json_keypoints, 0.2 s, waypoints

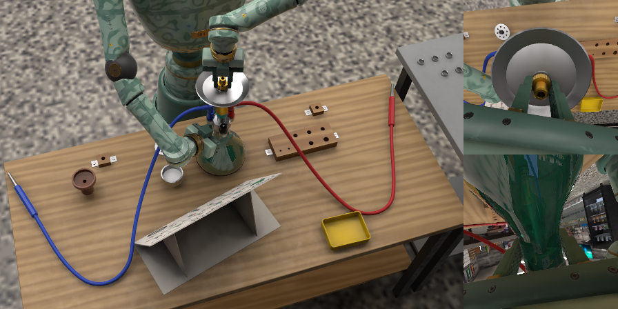R 389 -7 141, -42 81 -41, -89 -46 1, 57. L 391 -9 383, 1 0 -100, 33 94 0, 27. Base. Camera 1442 -379 1719, -51 20 -84, 32 95 3
{"right": {"points": [439.2, -104.2, 190.5, 423.0, 10.6, 141.0, 354.4, -24.8, 141.5]}, "left": {"points": [390.2, -9.4, 502.7, 399.0, 12.8, 382.8, 383.3, -31.7, 382.7]}, "base": [0.0, 0.0, 0.000]}

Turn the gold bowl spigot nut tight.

{"right": {"points": [438.7, -104.1, 190.8, 420.0, 9.5, 141.6, 356.6, -23.2, 142.0]}, "left": {"points": [390.4, -10.1, 502.3, 406.1, 4.9, 382.5, 375.7, -23.0, 382.1]}, "base": [-0.1, 0.0, 0.001]}
